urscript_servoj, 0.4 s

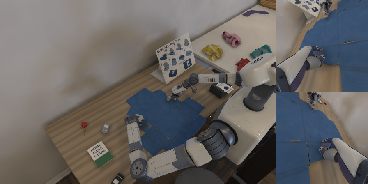R joints 42 48 -64 88 78 -40 -28, 549 -200 8, 3 3 -100, 59 81 4, 0, tips 32 78 94, 29 110 121, 5 40 64, -10 37 59, -22 37 54. L joints 35 42 -51 88 72 -51 -31, 545 182 8, 0 -1 -100, -54 84 -1, 0, tips 32 -78 95, 27 -108 122, 5 -40 64, -10 -38 59, -22 -37 54. Torso joints 731. Base. Camera -38 720 1169, 52 -47 -72, -66 -75 1
servoj([0.7304, 0.8445, -1.1175, 1.5357, 1.3584, -0.7054, -0.4872]) # right
rq_move(255) # right
set_thumb([0.032, 0.078, 0.094]) # right
set_index([0.029, 0.110, 0.121]) # right
set_middle([0.005, 0.040, 0.064]) # right
set_ring([-0.010, 0.037, 0.059]) # right
set_little([-0.022, 0.037, 0.054]) # right
servoj([0.6103, 0.7393, -0.8952, 1.5314, 1.2506, -0.8949, -0.5472]) # left
rq_move(255) # left
set_thumb([0.032, -0.078, 0.095]) # left
set_index([0.027, -0.108, 0.122]) # left
set_middle([0.005, -0.040, 0.064]) # left
set_ring([-0.010, -0.038, 0.059]) # left
set_little([-0.022, -0.037, 0.054]) # left
set_torso([0.731])
set_base([0.000, 0.000, 0.0000])

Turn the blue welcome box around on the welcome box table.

servoj([0.7513, 0.8794, -1.1007, 1.5695, 1.3799, -0.7435, -0.4838]) # right
set_thumb([0.033, 0.078, 0.094]) # right
set_index([0.029, 0.108, 0.123]) # right
set_ring([-0.010, 0.037, 0.058]) # right
set_little([-0.022, 0.038, 0.054]) # right
servoj([0.6390, 0.7613, -0.8919, 1.5427, 1.2584, -0.9527, -0.5320]) # left
set_index([0.023, -0.105, 0.123]) # left
set_base([0.000, 0.000, -0.0003])
